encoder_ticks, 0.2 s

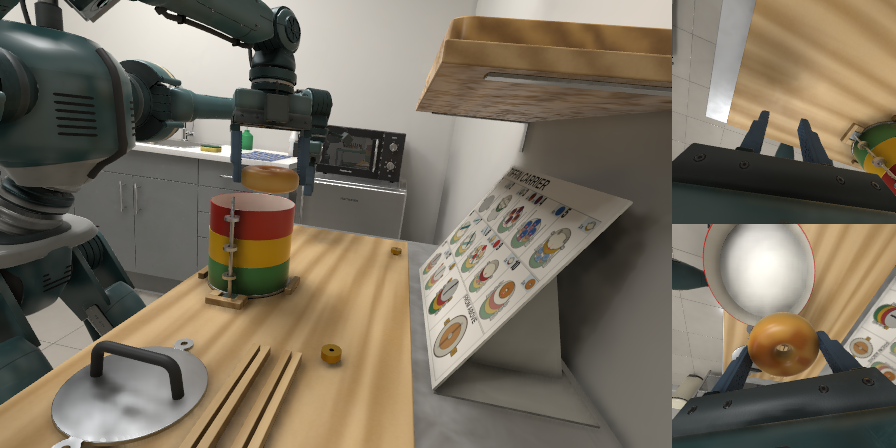R joints 116 18 -102 91 -72 92 -50, 458 -58 1040, 8 -13 -99, 87 50 0, 87. L joints 94 63 -87 107 93 -96 -126, 435 302 963, 0 1 -100, 17 -99 -1, 41. Torso joints 352. Base. Camera 650 -600 1127, -14 96 -26, 98 18 11
3369,2254,887,3088,1230,3091,1480,87,3119,2765,1057,3270,3111,958,619,41,352,0,0,2048

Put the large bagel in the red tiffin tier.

3368,2197,903,3119,1245,3075,1567,83,3119,2765,1057,3270,3112,957,619,41,352,0,0,2048
